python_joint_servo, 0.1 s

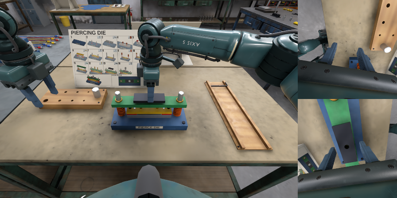R joints 96 12 -91 78 -84 91 -24, 495 -6 152, -1 1 -100, -100 0 1, 62. L joints 100 65 -86 107 -82 102 -60, 423 319 197, -1 0 -100, 97 -23 -1, 52. Torso joints 364. Base. Head 0 43. Camera 112 1 477, 73 0 -68, 0 -100 0
right.servo_j([1.675, 0.209, -1.592, 1.357, -1.459, 1.587, -0.423])
right.gripper.move(0.062)
left.servo_j([1.740, 1.140, -1.503, 1.868, -1.431, 1.772, -1.054])
left.gripper.move(0.052)
torso.move(0.364)
base.move(0.000, 0.000, 0.000)
head.move(-0.001, 0.752)

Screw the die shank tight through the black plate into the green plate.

right.servo_j([1.714, 0.328, -1.567, 1.479, -1.428, 1.627, -0.442])
left.servo_j([1.688, 0.984, -1.540, 1.679, -1.492, 1.696, -1.035])
